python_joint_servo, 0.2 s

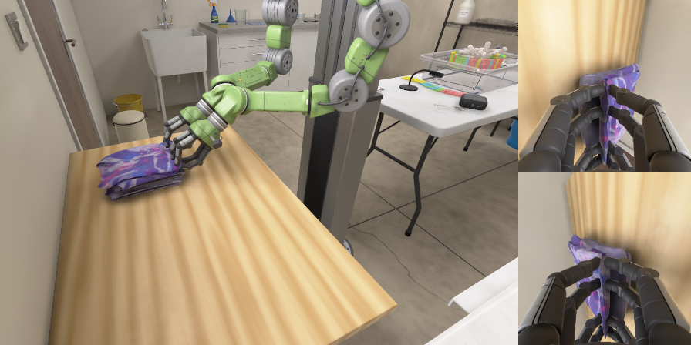R joints -27 -20 9 100 137 52 26, 505 -77 66, 79 2 -61, -61 -1 -79, 1, tips 18 -11 145, 18 6 142, -18 7 142, -18 -11 146. L joints -35 -27 32 83 -24 -57 -112, 503 43 67, 79 2 -62, 62 1 79, 1, tips 18 10 145, 18 -7 143, -18 -7 143, -18 11 145. Torso joints 801. Base. Camera 601 787 518, -36 -74 -57, -90 43 1
right.servo_j([-0.476, -0.342, 0.162, 1.748, 2.384, 0.904, 0.445])
right.gripper.move(0.001)
right.move_thumb(0.018, -0.011, 0.145)
right.move_index(0.018, 0.006, 0.142)
right.move_middle(-0.018, 0.007, 0.142)
right.move_ring(-0.018, -0.011, 0.146)
left.servo_j([-0.617, -0.475, 0.554, 1.444, -0.416, -0.992, -1.958])
left.gripper.move(0.001)
left.move_thumb(0.018, 0.010, 0.145)
left.move_index(0.018, -0.007, 0.143)
left.move_middle(-0.018, -0.007, 0.143)
left.move_ring(-0.018, 0.011, 0.145)
torso.move(0.801)
base.move(0.000, 0.000, 0.000)

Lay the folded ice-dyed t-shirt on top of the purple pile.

right.servo_j([-0.478, -0.348, 0.160, 1.752, 2.380, 0.901, 0.452])
right.gripper.move(0.000)
right.move_thumb(0.018, 0.012, 0.131)
right.move_index(0.018, -0.021, 0.126)
right.move_middle(-0.018, -0.021, 0.124)
right.move_ring(-0.018, 0.024, 0.123)
left.servo_j([-0.622, -0.480, 0.552, 1.447, -0.421, -0.992, -1.951])
left.gripper.move(0.000)
left.move_thumb(0.018, -0.012, 0.132)
left.move_index(0.018, 0.023, 0.125)
left.move_middle(-0.018, 0.022, 0.124)
left.move_ring(-0.018, -0.023, 0.124)
